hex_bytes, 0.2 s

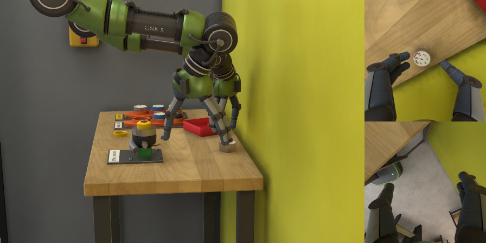R 27 344 1301, 6 100 0, 90 -6 -43, 126, tips 0 -75 146, 12 74 147, -12 74 147. L 120 413 1669, -1 100 -1, 57 2 82, 62, tips 0 40 145, 12 -39 147, -12 -39 147. Base. Camera 481, 0 23 97, 100 1 0

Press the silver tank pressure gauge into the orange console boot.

8008008008008008000008008008008008008008008008007CB7E8827800800800818800800800800800800800800800800800800
